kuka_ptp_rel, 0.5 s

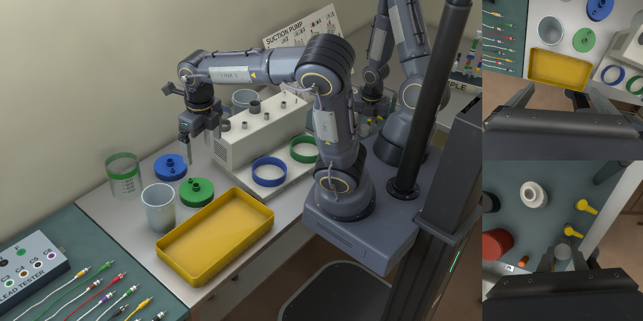R joints 5 38 -29 135 -29 1 62, 276 -312 34, 0 0 -100, -86 -51 0, 34. L joints 23 0 5 104 -20 71 -2, 350 378 317, 0 0 -100, 17 -99 0, 110. Torso joints 580. Base. Camera -383 999 1121, 52 -54 -66, -72 -70 0

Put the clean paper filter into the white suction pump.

R: PTP_REL {A1 -5.22, A2 -13.96, A3 1.15, A4 1.73, A5 -0.55, A6 13.74, A7 -2.86}
R: GRIP(31.1)
